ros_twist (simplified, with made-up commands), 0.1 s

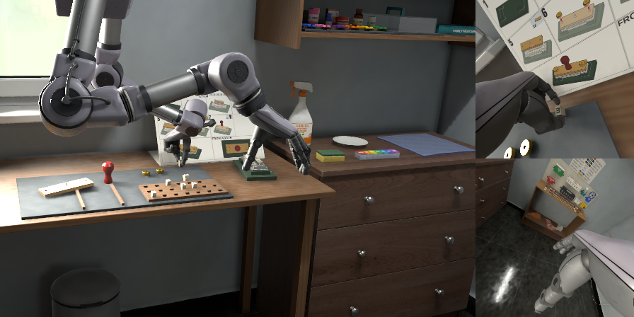R 385 -348 1072, 0 0 -100, 100 0 0, 96, tips 15 -12 123, 26 105 124, 5 106 125, -16 106 122, -40 102 103. L 230 448 835, 0 0 -100, 54 -84 0, 13, tips 15 -27 125, 22 -67 126, 5 -44 74, -11 -40 66, -27 -38 60. Base. Camera 127 -1410 1413, 16 94 -29, 99 -15 6

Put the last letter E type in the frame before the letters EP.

right_twist: {linear: {x: 0.000, y: 0.000, z: 0.000}, angular: {x: 0.00, y: 0.00, z: 0.00}}
right_gripper: {position: 0.096}
right_thumb: {thumb_x: 0.000, thumb_y: 0.000, thumb_z: 0.000}
right_index: {index_x: 0.000, index_y: 0.000, index_z: 0.000}
right_middle: {middle_x: 0.000, middle_y: 0.000, middle_z: 0.000}
right_ring: {ring_x: 0.000, ring_y: 0.000, ring_z: 0.000}
right_little: {little_x: 0.000, little_y: 0.000, little_z: 0.000}
left_twist: {linear: {x: 0.000, y: 0.000, z: 0.000}, angular: {x: 0.00, y: 0.00, z: 0.00}}
left_gripper: {position: 0.009}
left_thumb: {thumb_x: 0.000, thumb_y: -0.024, thumb_z: 0.000}
left_index: {index_x: -0.004, index_y: 0.030, index_z: 0.000}
left_middle: {middle_x: 0.000, middle_y: 0.000, middle_z: 0.000}
left_ring: {ring_x: 0.000, ring_y: 0.000, ring_z: 0.000}
left_little: {little_x: 0.000, little_y: 0.000, little_z: 0.000}
cmd_vel: {linear: {x: 0.000, y: 0.000}, angular: {z: 0.00}}
